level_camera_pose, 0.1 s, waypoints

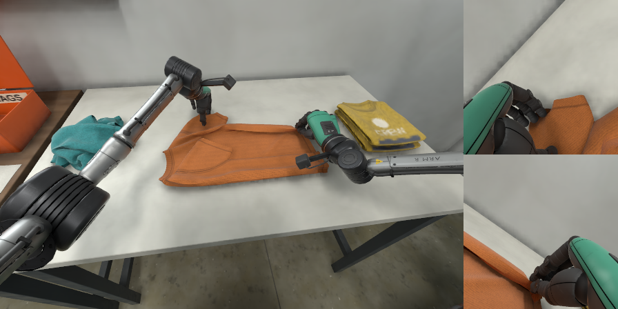R 215 389 458, -10 74 67, -10 -67 73, 0, tips 16 45 125, 22 55 127, 5 50 127, -13 47 122, -28 49 110. L -81 401 530, 0 100 0, -7 0 -100, 42, tips 15 -18 124, 21 -75 125, 4 -75 125, -13 -76 122, -27 -78 109. Base. Head -4 36. Camera 422, 1 74 67, 100 -1 0
R554597364490574567490433573000t500500500i500500500m500500500r500500500l500500500 L480600382500600500493500400042t500500500i500500500m500500500r500500500l500500500 B500500500 E500500

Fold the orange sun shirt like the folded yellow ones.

R554597365490575565490434574000t504536479i497475488m500487492r500501500l500501500 L480600382500600500493500400041t500499500r501501500 E499503
